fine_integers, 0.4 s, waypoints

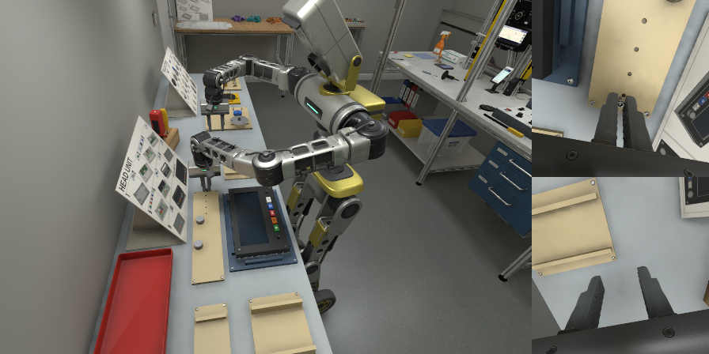R 380 -290 1031, 0 0 -100, 98 -19 0, 40. L 479 -71 909, 0 0 -100, 98 -19 1, 8. Base. Camera 596 741 1645, -31 -70 -64, -93 37 5
37975,-29028,103145,-24254,-19932,48,3988,47942,-7125,90871,24207,19958,47,797,0,0,0

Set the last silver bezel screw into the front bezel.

37971,-28983,103166,-24254,-19926,57,3988,41358,5643,96024,24231,19992,-8,0,-2,-1,-4
